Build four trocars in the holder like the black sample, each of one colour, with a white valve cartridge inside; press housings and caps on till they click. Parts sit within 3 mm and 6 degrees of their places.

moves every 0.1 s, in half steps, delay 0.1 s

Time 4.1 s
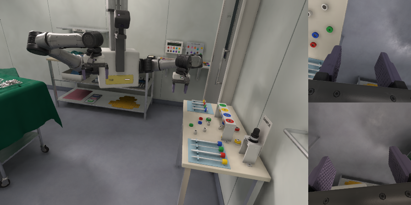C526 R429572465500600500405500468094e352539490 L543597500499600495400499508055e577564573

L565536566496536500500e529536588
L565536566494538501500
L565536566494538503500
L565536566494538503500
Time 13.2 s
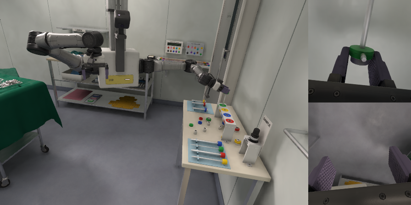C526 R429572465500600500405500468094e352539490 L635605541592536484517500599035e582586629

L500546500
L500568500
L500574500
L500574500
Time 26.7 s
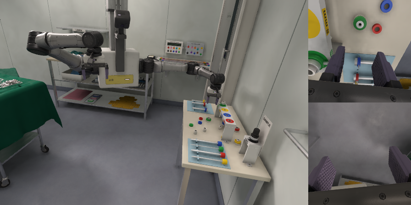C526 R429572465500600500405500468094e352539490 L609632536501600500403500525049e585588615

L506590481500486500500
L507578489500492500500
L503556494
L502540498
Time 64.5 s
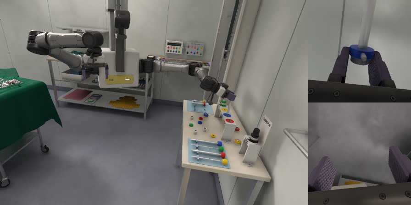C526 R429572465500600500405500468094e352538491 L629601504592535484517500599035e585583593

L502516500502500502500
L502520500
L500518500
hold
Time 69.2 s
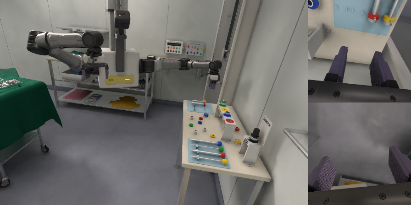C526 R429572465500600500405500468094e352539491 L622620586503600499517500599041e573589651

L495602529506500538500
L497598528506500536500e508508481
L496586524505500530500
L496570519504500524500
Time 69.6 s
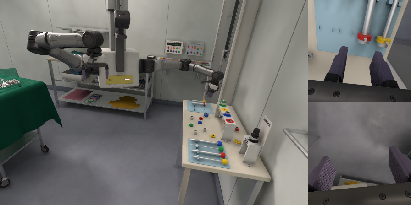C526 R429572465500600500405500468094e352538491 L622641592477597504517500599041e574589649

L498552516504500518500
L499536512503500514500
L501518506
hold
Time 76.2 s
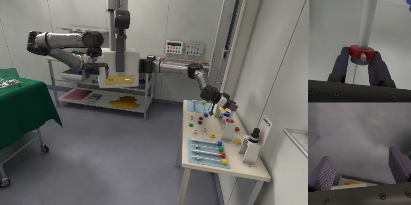C526 R429572465500600500405500468094e352539491 L626611485592536485517500599035e580582573

L500572500
L500564500
L500550500
L500538500
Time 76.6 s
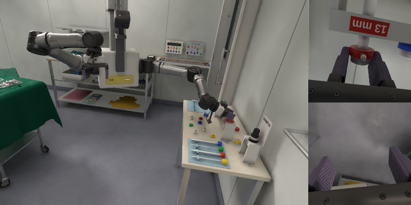C526 R429572465500600500405500468094e352539491 L626626485592536484517500599035e580588572

L500520500
hold
hold
L500502500500500500510
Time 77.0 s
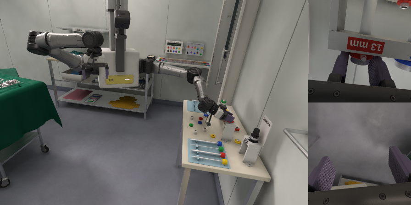C526 R429572465500600500405500468094e352539491 L626629485592535484517500599035e579590571

hold
hold
hold
hold
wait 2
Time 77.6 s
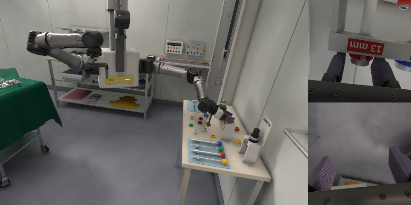C526 R429572465500600500405500468094e352539491 L626629485592536484517500599045e579591571

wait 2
L494480505500500502496
L485462512501500506500
Re498500500 L465458532502500516500e514470537
L441470552505500526500e515470553
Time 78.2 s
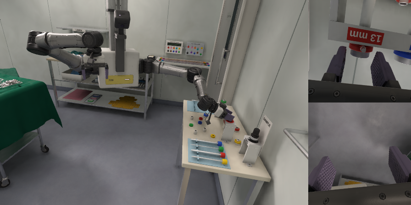C526 R429572465500600500405500468094e352539491 L624625486592537484517500599045e580589573

L426476566505500532500
L421482574507500535500
L432488581508500537500
L444496586508500537500
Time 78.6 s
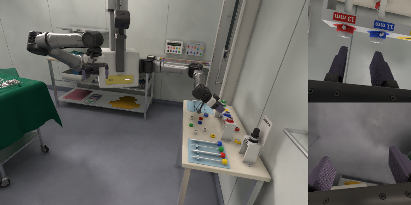C526 R429572465500600500405500468094e352539491 L613620497584552485517500599041e583584585

L465504594506498538500
L482512598506498540500
L502520602508500539500
L514526605508500537500
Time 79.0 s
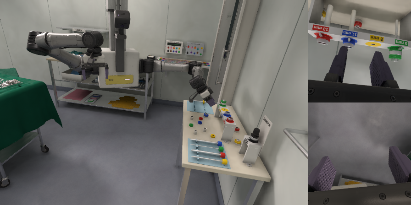C526 R429572465500600500405500468094e352539491 L603620515568573488517500599041e585584603

L522530606507500535500
L524530604506500536500
L526530604506500536500
L528528604506500536500
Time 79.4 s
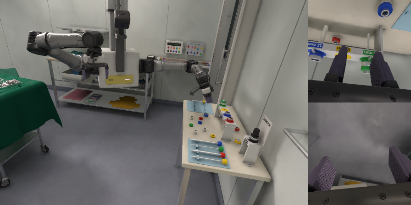C526 R429572465500600500405500468094e352539491 L606626538543590492517500599041e583586624

L528528602507500533500
Re498500500 L526528602507500533500e476512565
L526528602507498533500e476514559
L526526602506498536500
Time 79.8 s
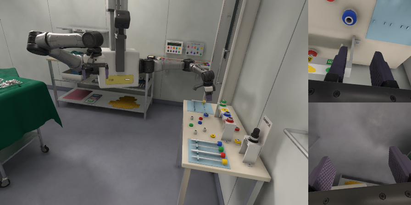C526 R429572465500600500405500468094e352539491 L612632560520598497517500598041e579587639

L526526604506500536500
L526526604505500534500
L526526602507500533500
L526526600507500533500
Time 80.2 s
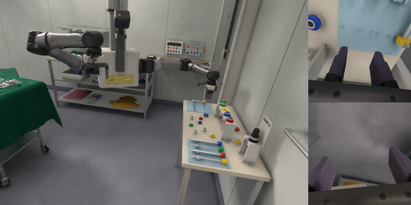C526 R429572465500600500405500468094e352539490 L617637581495600500517500599041e574589649

L526524598507500533500e497506506
L523526594507500531500
L517532573504500524500
L513540549504500516500
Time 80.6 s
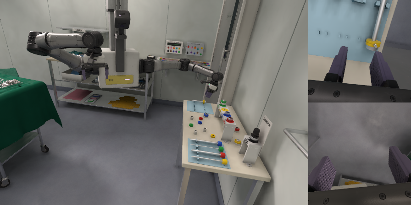C526 R429572465500600500405500468094e352539491 L622642601472596505517500599041e573590651

L506540523
L503534508
L500520500500500500500
hold
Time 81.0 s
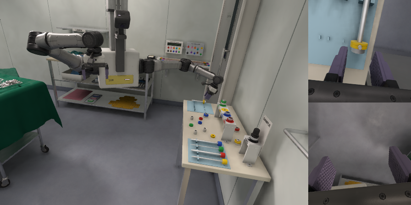C526 R429572465500600500405500468094e352539491 L624650608465593506517500599041e574589650

hold
hold
L500516500
L500532500
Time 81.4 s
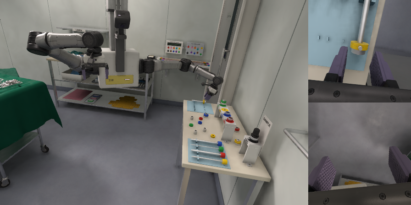C526 R429572465500600500405500468094e352539491 L624651608465593506517500599041e574589649

L500542500
L500542498
L500536500
L500526500
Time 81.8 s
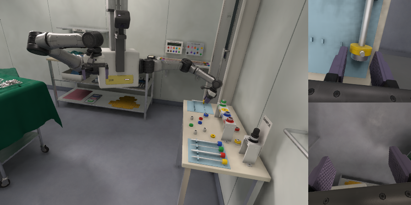C526 R429572465500600500405500468094e352539491 L624659608465593506517500599041e575590647

L500514500
hold
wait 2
L500500500500500500460
L500500500500500500460
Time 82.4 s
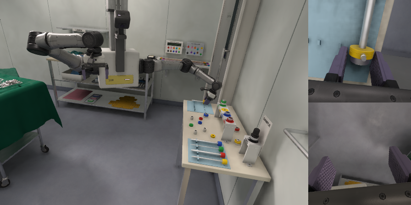C526 R429572465500600500405500468094e352539491 L624662608465593506517500599041e576590646

L500500500500500500460
hold
L500500500500500500490
L500500500500500500490
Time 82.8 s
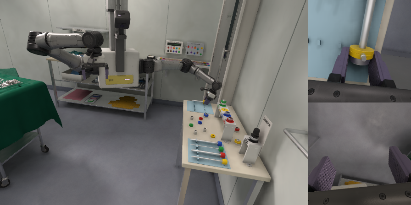C526 R429572465500600500405500468094e352539491 L624662608465593506517500599035e576590646

L500500500500500500490
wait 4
L500478500
L500454496500500498500
L500432482499500490500e488502523
L498426464496500482500
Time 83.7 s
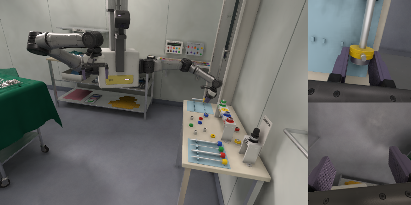C526 R429572465500600500405500468094e352539491 L624656607466594506517500599035e575589648

L497432444495500472500
L493444432495500466500
L495450424494500462500
L495450424492500463500
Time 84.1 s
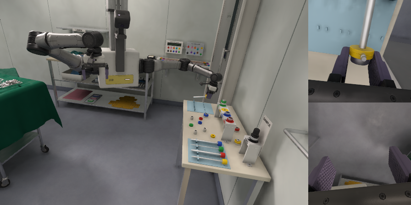C526 R429572465500600500405500468094e352539490 L623644598483598504517499599035e572589652

L495450424492500463500
L495450424492500463500e505506489
L495450424492500463500e509504485
L495450424494500462500
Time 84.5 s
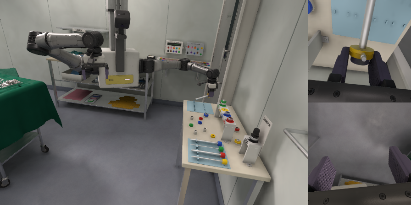C526 R429572465500600500405500468094e352539490 L622632580513599498516500599035e573589651

L495450426494500462500
L495448426494502460500
L495446426492500461500
L495446424492500463500
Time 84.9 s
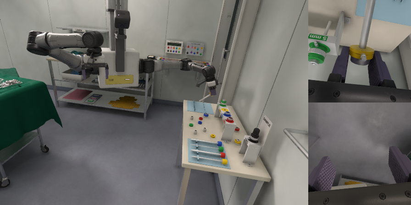C526 R429572465500600500405500468094e352539491 L621622565540591494517499599035e576588646

L495446424492500463500
L495446424494500462500
L497448426494500460500
L503450427494500462500
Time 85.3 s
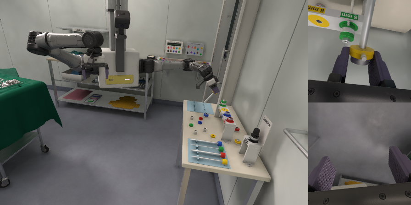C526 R429572465500600500405500468094e352539491 L620610549563577490516500599035e580586636

L511454427494500462500
L519458428492500463500
L531466431492500461500
L542474436494500462500
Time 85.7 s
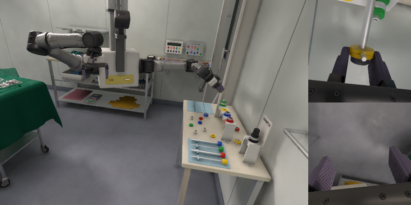C526 R429572465500600500405500468094e352539491 L623601534581557487516500599035e583585623

L545484443495500468500e505496449
L540492454495502474500e502496460
L525506471496502482500e502498476
L513520487499500492500
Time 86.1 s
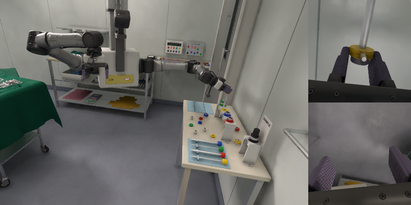C526 R429572465500600500405500468094e352539490 L631598523591538485517500599035e585584612

L504516498
hold
L500502500500500500500
hold
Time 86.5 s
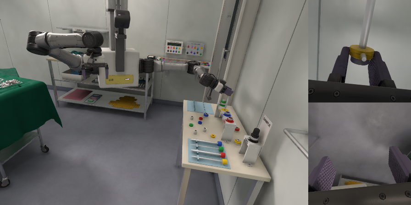C526 R429572465500600500405500468094e352539490 L632601522592536485516500599035e585585611

hold
L500508502
L500518502
L500522500
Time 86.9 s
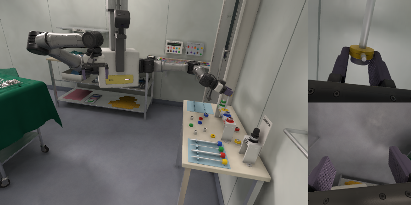C526 R429572465500600500405500468094e352539490 L632602522592536485516500599035e585585611

L500518500
hold
hold
L500500500
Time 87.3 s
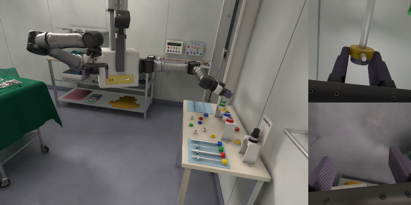C526 R429572465500600500405500468094e352539490 L632605522592536485516500599035e585586611

hold
L500504500
L500522500
L500546500
L500566500
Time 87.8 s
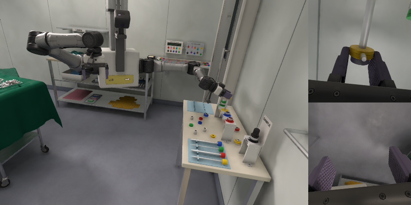C526 R429572465500600500405500468094e352539490 L632608522592536485516500599035e585586611

L500574500
L500572500
L500564498
L500550500
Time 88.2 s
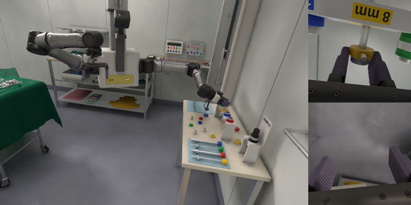C526 R429572465500600500405500468094e352539490 L632622522592536485516500599035e585589609

L500538500
L500520500
hold
hold
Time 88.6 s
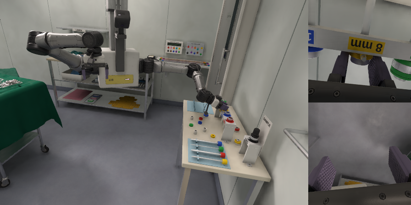C526 R429572465500600500405500468094e352539490 L632629522592536485516500599035e585591608

L500502500500500500510
hold
hold
hold
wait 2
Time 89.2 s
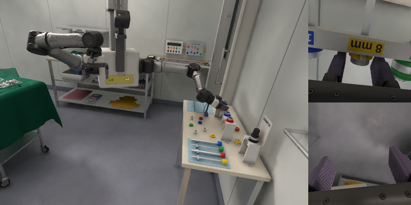C526 R429572465500600500405500468094e352539490 L632629522592536485516500599045e585591608

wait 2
L478492504500500502488
L457488510501498506500
L445494513502492518500
L445504515503488528500
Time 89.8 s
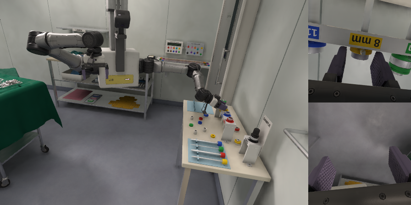C526 R429572465500600500405500468094e352539490 L628628523592537485516500599039e585590609

L447514515500486536500
L451522517498484538500
L451528517498484538500
L449530515498486536500
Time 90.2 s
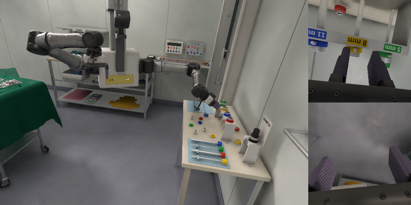C526 R429572465500600500405500468094e352539490 L617630526582557493506503600033e585589610

L449532513496486537500
L451530513496484539500
L451530515496484539500e501494506
L451530515496486537500e501494510
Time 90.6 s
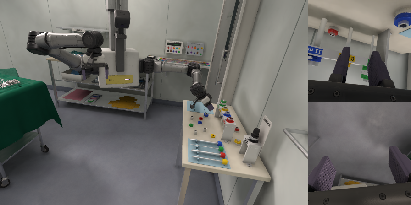C526 R429572465500600500405500468094e352539490 L606637529564577499495505600033e585589610

L449530515496486537500e501494508
L449530513496486539500
L449526513496484539500
L449528513496484537500
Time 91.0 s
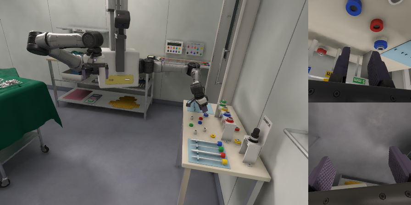C526 R429572465500600500405500468094e352539491 L596643532542591502483506598033e585588612

L449528513496486537500
L451526513496486537500
L459522510495488533500
L465518509497490526500
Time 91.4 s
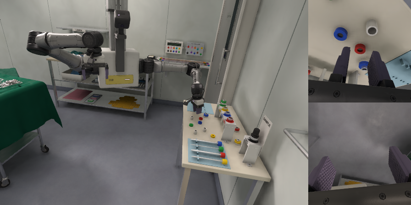C526 R429572465500600500405500468094e352539490 L586648535516599502471503596033e585589614

L473514507498492518500
L480510504497496514500
L490504501499498508500
hold
